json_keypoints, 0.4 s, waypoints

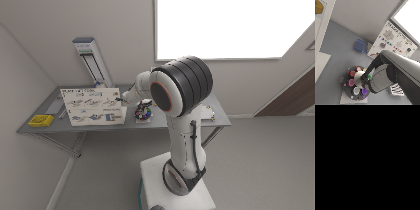R 566 80 93, 0 -1 -100, 80 -60 1, 11, tips 20 43 177, 22 88 178, 10 63 99, -14 59 88, -30 57 79. Base. Camera 15 133 767, 62 -20 -76, -31 -95 0
{"arm": {"points": [565.9, 81.9, 213.1, 553.8, 89.8, 93.0, 578.7, 71.2, 93.3], "thumb": [20.5, 43.3, 177.4], "index": [22.0, 88.1, 178.5], "middle": [9.8, 63.4, 98.6], "ring": [-13.6, 58.9, 87.8], "little": [-30.1, 57.0, 79.4]}, "base": [0.0, 0.0, 0.000]}

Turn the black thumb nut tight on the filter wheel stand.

{"arm": {"points": [566.4, 82.4, 213.7, 553.2, 91.3, 93.5, 580.6, 70.8, 93.8], "thumb": [8.1, 42.6, 177.4], "index": [35.5, 88.7, 178.5], "middle": [9.7, 63.4, 97.8], "ring": [-13.6, 58.9, 87.7], "little": [-29.6, 57.0, 79.6]}}
